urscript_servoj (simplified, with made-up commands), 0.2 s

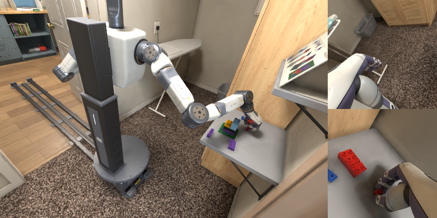R joints -32 54 45 90 29 -74 56, 297 -760 21, 0 0 -100, 20 -98 0, 8, tips 15 34 124, 24 58 125, 6 56 125, -10 40 65, -21 39 59. L joints -31 33 22 134 59 -74 -31, 320 300 -10, 0 0 -100, -77 64 0, 96, tips 15 12 123, 21 -106 124, 4 -106 125, -13 -107 122, -28 -104 102. Torso joints 639. Camera -552 -631 610, 71 37 -60, 53 -85 10
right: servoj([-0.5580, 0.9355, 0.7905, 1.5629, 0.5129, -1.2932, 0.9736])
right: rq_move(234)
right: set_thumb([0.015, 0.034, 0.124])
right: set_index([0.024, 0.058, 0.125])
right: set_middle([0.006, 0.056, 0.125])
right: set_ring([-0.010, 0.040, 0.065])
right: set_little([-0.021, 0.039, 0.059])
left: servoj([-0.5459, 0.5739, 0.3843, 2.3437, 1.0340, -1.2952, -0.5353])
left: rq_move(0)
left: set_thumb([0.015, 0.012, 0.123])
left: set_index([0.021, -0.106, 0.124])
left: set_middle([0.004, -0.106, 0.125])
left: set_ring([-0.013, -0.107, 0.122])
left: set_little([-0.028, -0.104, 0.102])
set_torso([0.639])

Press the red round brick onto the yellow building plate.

right: rq_move(255)
right: set_thumb([0.016, 0.047, 0.120])
right: set_index([0.023, 0.052, 0.123])
right: set_middle([0.006, 0.049, 0.122])
right: set_ring([-0.010, 0.040, 0.062])
right: set_little([-0.020, 0.040, 0.056])
